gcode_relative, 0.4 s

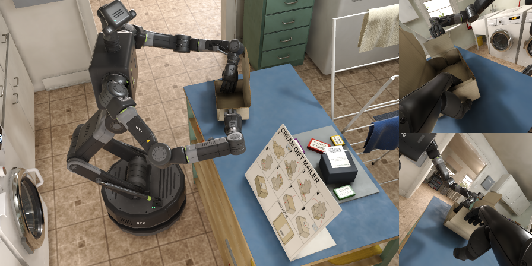R 503 -240 106, -1 58 -82, -1 82 58, 71, tips 15 4 124, 21 90 125, 4 89 125, -13 91 122, -28 91 108. L 497 108 24, -32 -9 -94, 1 100 -10, 9, tips 18 -39 121, 21 -62 125, 4 -63 124, -12 -65 121, -29 -65 109. Base. Camera 402 -1499 1412, -2 68 -73, 100 -2 -4

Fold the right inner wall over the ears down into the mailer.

T1 G91 G1 X0.1 Y26.4 Z-8.9 A2.0 B-0.3 C0.5 S64.2
T1 M100 (thumb) -0.2 2.0 0.1
T1 M100 (middle) 0.1 -1.2 0.1
T1 M100 (ring) 0.0 -2.0 0.1
T2 G91 G1 X0.0 Y0.0 Z0.0 A0.0 B0.0 C0.0 S8.2
